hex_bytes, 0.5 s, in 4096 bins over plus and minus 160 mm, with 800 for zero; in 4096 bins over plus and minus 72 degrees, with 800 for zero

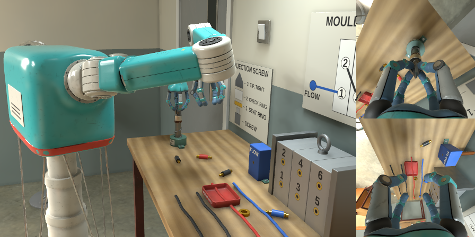R 100 251 1098, 15 96 -25, 84 -25 -47, 50, tips 0 -32 123, 32 0 123, 0 32 123, -32 0 123. L 1 361 1447, 1 100 0, -22 0 98, 15, tips 0 14 120, 14 0 121, 0 -14 121, -14 0 121. Base. Camera 520, 0 27 96, 100 0 0

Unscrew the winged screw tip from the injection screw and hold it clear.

8008008008008008009A78008008008008008008008008008008008008048067FB80A805585C258008C284790A8008678006F086570A800861800800800
